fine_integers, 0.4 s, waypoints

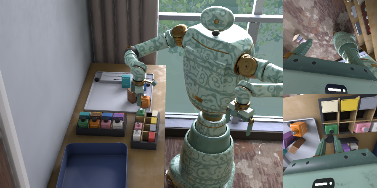R 438 -185 139, 0 0 -100, 62 79 0, 26. L 284 358 217, 0 0 -100, 0 -100 0, 110. Base. Camera 1517 1092 1352, -54 -62 -57, -76 65 0
43812,-18543,13935,10253,29674,-42,2646,28423,35771,21690,-31409,-12,15,11000,0,0,0

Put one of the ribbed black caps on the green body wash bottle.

43427,-16954,12444,10203,29666,-25,2182,28422,35764,21679,-31416,-13,7,11000,-5,-5,-3
